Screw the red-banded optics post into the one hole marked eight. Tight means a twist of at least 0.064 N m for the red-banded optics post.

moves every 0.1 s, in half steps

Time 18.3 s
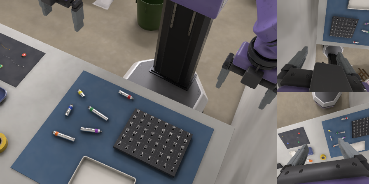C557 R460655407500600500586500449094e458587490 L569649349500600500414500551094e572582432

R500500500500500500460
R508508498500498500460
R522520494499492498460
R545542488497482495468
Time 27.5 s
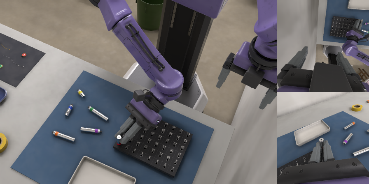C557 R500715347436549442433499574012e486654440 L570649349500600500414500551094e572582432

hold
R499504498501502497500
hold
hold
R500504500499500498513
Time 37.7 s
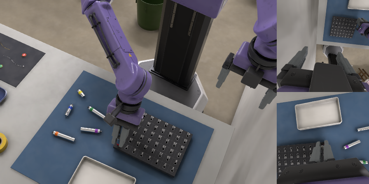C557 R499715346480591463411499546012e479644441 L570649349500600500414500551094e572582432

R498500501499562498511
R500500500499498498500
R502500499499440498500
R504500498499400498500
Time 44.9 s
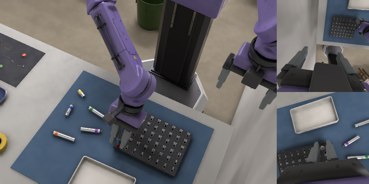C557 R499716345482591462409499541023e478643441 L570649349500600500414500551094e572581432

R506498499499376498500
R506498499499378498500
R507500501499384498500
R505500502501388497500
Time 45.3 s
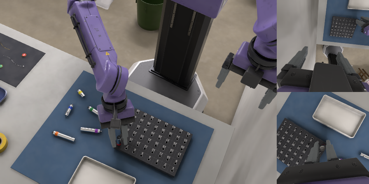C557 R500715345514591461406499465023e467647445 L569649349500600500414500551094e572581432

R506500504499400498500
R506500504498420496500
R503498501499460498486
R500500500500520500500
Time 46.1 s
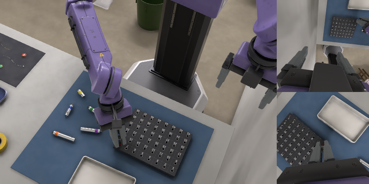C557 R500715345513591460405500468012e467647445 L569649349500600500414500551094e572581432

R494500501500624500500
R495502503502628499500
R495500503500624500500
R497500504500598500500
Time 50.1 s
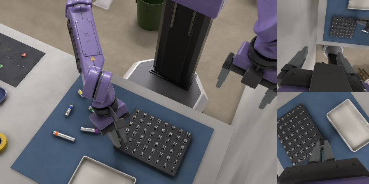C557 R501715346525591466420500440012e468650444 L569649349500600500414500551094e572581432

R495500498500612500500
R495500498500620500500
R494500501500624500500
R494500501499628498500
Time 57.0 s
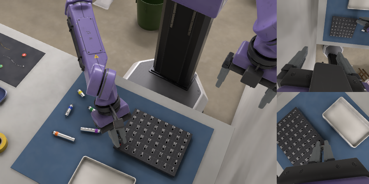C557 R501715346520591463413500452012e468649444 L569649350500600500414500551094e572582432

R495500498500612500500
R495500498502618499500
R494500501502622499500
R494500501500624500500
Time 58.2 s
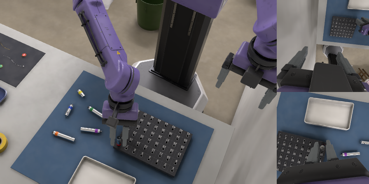C557 R500715346502591458400500495023e471642443 L569649349500600500414500551094e572582432

R504500500499382498500
R505500502499386498500
R504500503499396498500
R506500504499418498500
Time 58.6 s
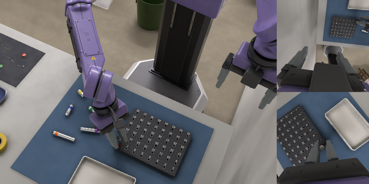C557 R500715346529591470427500431023e469649444 L569649349500600500414500551094e572582432

R504500503499456498486
R502500499500514500500
R498500496500564500500
R496500497500594500495
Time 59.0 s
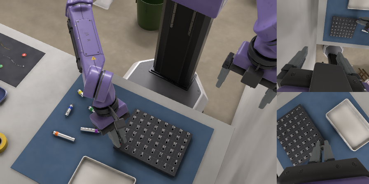C557 R501715346524591466419500442012e469650444 L569649349500600500414500551094e572582432

R495500498500606500500
R495500498502614499500
R496500500502620499504e550456485
R494500501500624500500
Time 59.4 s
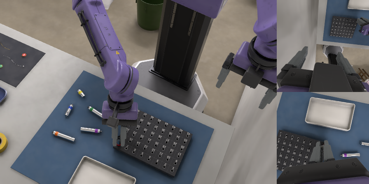C557 R500715345495591458401500512012e471642443 L570649349500600500414500551094e572582432

R494500501500622500500
R496500502499598498500
R498500501499564498511
R500500500499504498500
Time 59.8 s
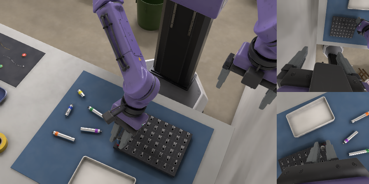C557 R499715346474591467422500563023e485642440 L570649349500600500414500551094e572582432

R502502499500450500500
R502500499500406500500
R504500500499386498500
R506498499499378498500
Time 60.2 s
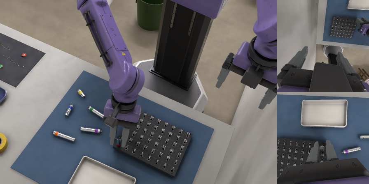C557 R500716345496591458400500509023e474641442 L569649349500600500414500551094e572582432

R507498501499378498500
R507498501499382498500
R505500502499388498500
R504500503499404498500
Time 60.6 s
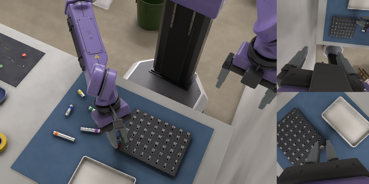C557 R501715346525591467421500439023e468648444 L569649349500600500414500551094e572582432

R504500503499424498486
R503500501499472498500
R499500498500530500500
R496500497500578500495
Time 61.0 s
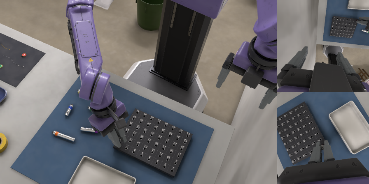C557 R501715346528591469426500433012e471650443 L569649349500600500414500551094e572582432

R496500495500600500500
R495500498500608500500
R495500498500614500504
R495502498502622499500
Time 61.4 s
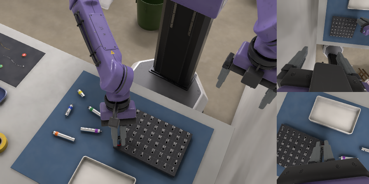C557 R500715345501591458400499498012e469643444 L570649349500600500414500551094e572582432

R494502501502626499500
R494502501500616500500
R496500502500590500500
R498500501497560499500
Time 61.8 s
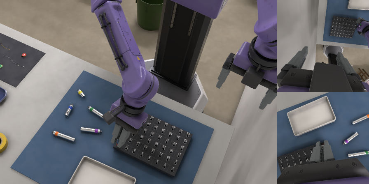C557 R499715346474591467421499561012e484642440 L570649349500600500414500551094e572582432

R500500500497530499500
hold
R500500500500502500500
hold
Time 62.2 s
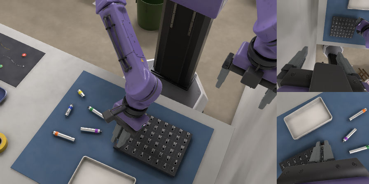C557 R499715346471591469426500567012e488643439 L569649349500600500414500551094e572582432

hold
R501500497500466500511
R501502497500430500500
R501500497500400500500
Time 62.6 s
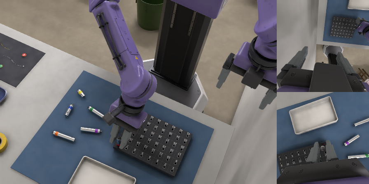C557 R499716345481591463411499545023e482642440 L570649349500600500414500551094e572582432

R504498500499386498500
R507498501499380498500
R507500501499378498500
R507500501499382498500
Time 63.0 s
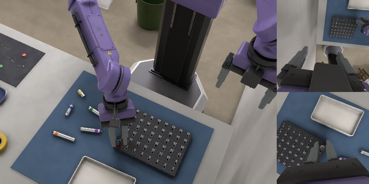C557 R500715346512591460405499470023e468644444 L569649349500600500414500551094e572582432

R504500500499386498500
R504500503499404498500
R504500503499426498486
R503498501499474498500
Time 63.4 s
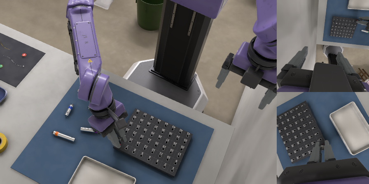C557 R501715346532591473436500423012e471651443 L569649349500600500414500551094e572582432

R499500498500530500500
R498500496500576500495
R496500495500598500500
R496500497500608500500e500450500
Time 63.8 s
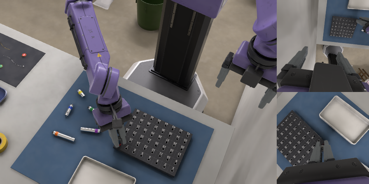C557 R500715346516591461408500461012e467647445 L569649349500600500414500551094e572582432

R495500498500616500500
R495500498502622499504
R494500501502624499500
R494500501500614500500
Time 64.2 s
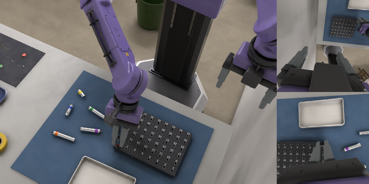C557 R499715346484591461407500537012e476640442 L570649349500600500414500551094e572582432

R496500502500590500500
R498500501498548501511
R499500498497486499500
R502500499499434498500
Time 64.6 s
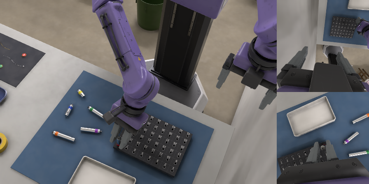C557 R499715345477591464416500554023e485642440 L570650349500600500414500551094e572582432

R504498498501398497500
R506500499500382500500
R506500499500378500500
R507500501499380498500
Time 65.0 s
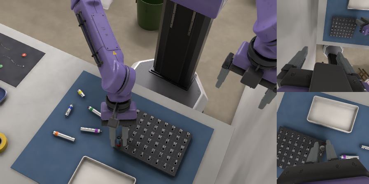C557 R500715345506591459401499484023e470642444 L569649349500600500414500551094e572582432

R505498502499384498500
R504498503499390498500
R504500503499408498500
R504500503499436498486
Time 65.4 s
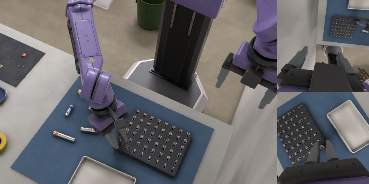C557 R501715346531591472432500427023e470650443 L569649349500600500414500551094e572582432

R503500501499490498500
R499500498500546500500
R496500497500586500496
R495500498500602500500
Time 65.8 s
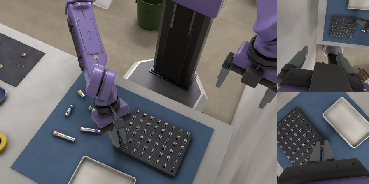C557 R501715346521591463413500450012e468648444 L569649349500600500414500551094e572582432

R495500498500610500495e508448498
R495500498502618499500
R494500501502622499500
R494500501500624500504
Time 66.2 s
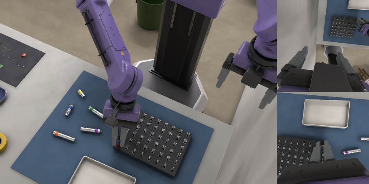C557 R500715345490591459403500523012e474640443 L570649349500600500414500551094e572582432

R496500502500608500500
R496500502499582498511
R500500500499530498500
R502500499500470500500
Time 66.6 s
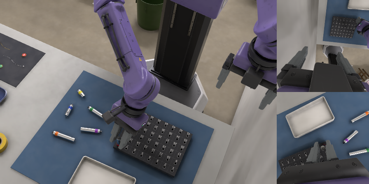C557 R499715345475591467420500560023e486642440 L570650349500600500414500551094e572582432

R502500499500420500500
R504500500500392500500
R504498500499380498500
R507498501499378498500
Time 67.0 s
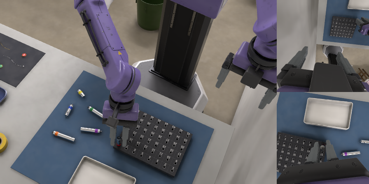C557 R500715345501591458400499497023e472641443 L569649349500600500414500551094e572582432

R504498500499382498500
R505500502499386498500
R504500503499396498500
R505500502499416498500
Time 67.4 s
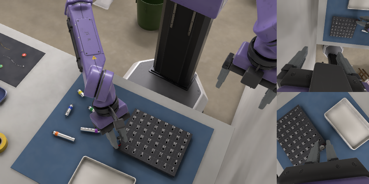C557 R500715346528591469426500433023e469648444 L569649349500600500414500551094e572582432

R503500501499450498486
R502500499500508500500
R497500499500558500500
R496500497500592500495
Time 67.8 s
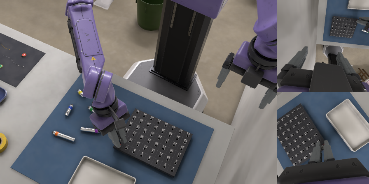C557 R501715346525591466420500440012e470649444 L570649349500600500414500551094e572582432

R495500498500604500500
R495500498500614500500
R494500501500620500504e550454483
R494500501500624500500
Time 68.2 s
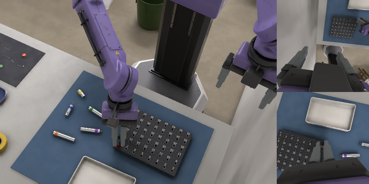C557 R500715345495591458401499510012e471641443 L570649349500600500414500551094e572582432

R495500503500622500500
R496500502499600498500
R498500501499570498511
R500500500499514498500
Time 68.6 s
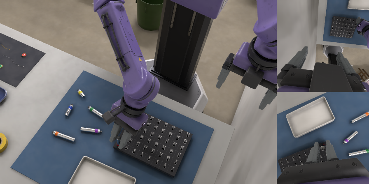C557 R499715345473591467422500563023e486641440 L570649349500600500414500551094e572582432

R503500501500460500500
R502500499500420500500
R504498500500400500500
R504498500499392498500
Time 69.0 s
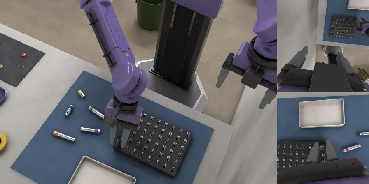C557 R500715345492591459402499518023e476640442 L569649349500600500414500551094e572582432

R506498499499390498500
R504500500499390498500
R504500500499392498500
R504500503499410498500
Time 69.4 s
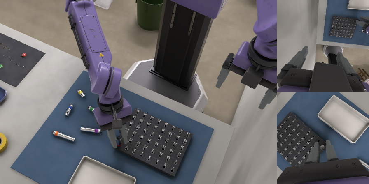C557 R500715345520591464413500450023e468645444 L569649349500600500414500551094e572582432

R503500501499438498477
R503500501500490500500
R499500498500542500500
R496500497500582500500
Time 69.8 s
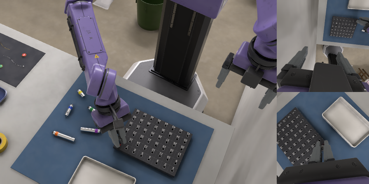C557 R501715346520591463413500451012e468647444 L569649349500600500414500551094e572582432

R495500498500600500500
R495500498500606500500
R496500500502608499500e559466481
R496500500500610500500
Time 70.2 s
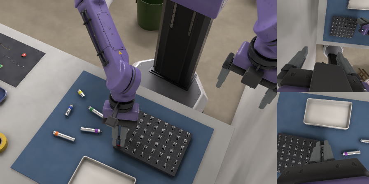C557 R500715345492591459401500517012e473640443 L570649349500600500414500551094e572582432

R496500500500608500500
R496500502500588500500
R498500501499564498500
R498500501499536498500
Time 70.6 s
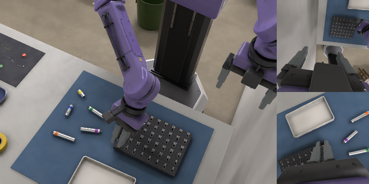C557 R499715346473591468423500564012e487641440 L570649349500600500414500551094e572582432

hold
hold
R500500500500502500500
hold
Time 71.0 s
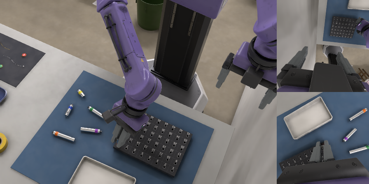C557 R499715346472591469426500567012e489642439 L569649349500600500414500551094e572582432

hold
R502500499500470500511
R501500497500438500500
R501500497500412500500
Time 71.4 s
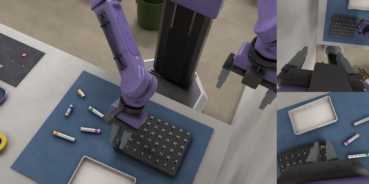C557 R499715345480591463412499547023e484640440 L570650349500600500414500551094e572582432

R504500498499398498500
R506500499499392498500
R507498501499392498500
R504498500499412498500
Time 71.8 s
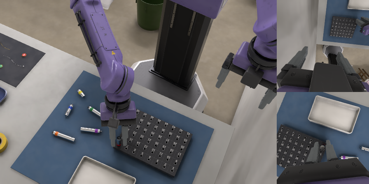C557 R500715345507591459402499482023e470641444 L569649349500600500414500551094e572582432

R503500501499442498477
R500500500499494498500
R497500499499542498500
R496500500500580500500
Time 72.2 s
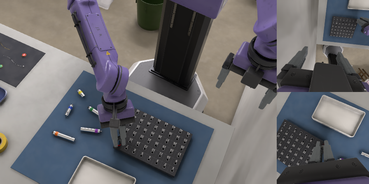C557 R500715345507591459401500483012e468643444 L570649349500600500414500551094e572582432

R496500500500598500500
R496500500500604500500
R496500500500602500500
R496500502500584500500
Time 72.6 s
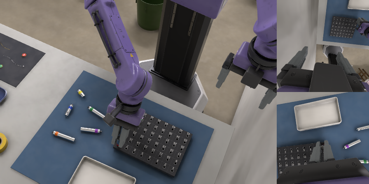C557 R499715345480591463411500546012e479640441 L570649349500600500414500551094e572582432

R498500501500556500511
R500500500500504500500
R502500499500458500500e468484506
R502500499499422498500
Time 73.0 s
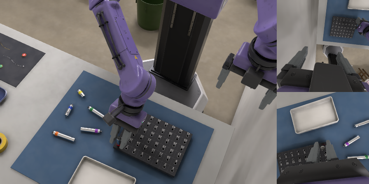C557 R499715345481591462410499544023e483640440 L570649349500600500414500551094e572582432

R504500500499406498500
R504500500499398498500
R504500500500396500500
R504498500500396500500
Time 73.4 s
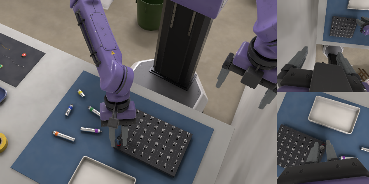C557 R500715345508591459402499480023e470641444 L569649349500600500414500551094e572582432

R505498502499400498500
R504500503499420498500
R504500503499442498477
R503500501499468498500
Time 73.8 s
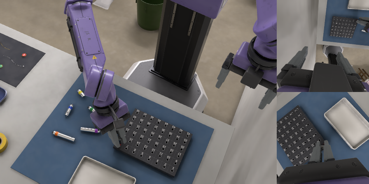C557 R501715346526591467422500437012e468648444 L569649349500600500414500551094e572582432

hold
hold
hold
hold
R499500498500532500500
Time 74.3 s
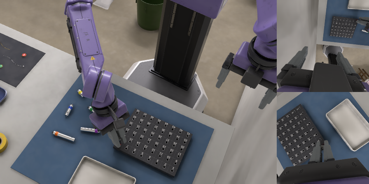C557 R501715346528591468424500435012e469648444 L569649349500600500414500551094e572582432

R496500497500566500500
R496500497500594500500
R495500498500606500500
R495500498502614499500
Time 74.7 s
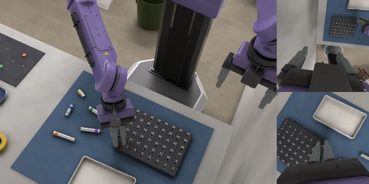C557 R500715345508591458402500481012e469642444 L569649349500600500414500551094e572582432

R494500501502616499500
R496500502500598500500
R496500502500568500511
R500500500500508500500
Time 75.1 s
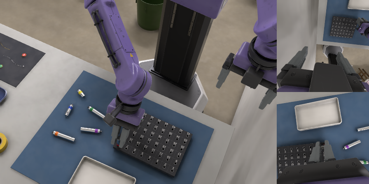C557 R499715345482591462409500542023e480639441 L570649349500600500414500551094e572582432

R503500501502448499500
R503500501502406499500
R505500502499388498500
R504500500499384498500
